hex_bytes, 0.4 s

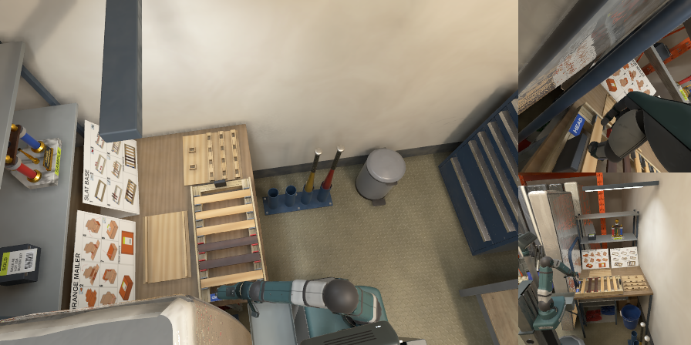R -185 1504 128, -15 98 15, -99 -15 -1, 21, tips 15 20 124, 15 70 124, 6 43 74. Base. Camera 1640, -3 91 40, 100 3 0

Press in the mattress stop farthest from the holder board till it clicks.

81A7DC8B6800800800B677F47338247E68F18318007FF82B800800800
